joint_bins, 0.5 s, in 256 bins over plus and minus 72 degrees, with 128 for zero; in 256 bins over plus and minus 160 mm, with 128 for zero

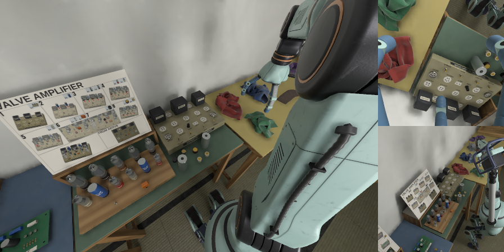R joints 54 2 96 9 76 -143, 257 -322 293, 0 0 -100, 5 100 0, 129, tips 0 -72 147, 63 36 147, -63 36 147. Torso joints 184. Base. Camera 43 169 629, 55 -34 -77, -52 -85 0

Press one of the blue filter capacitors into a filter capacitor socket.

103 119 135 125 128 173 214 128 129 128 124 126 129 132 126 129 128 128 128 128
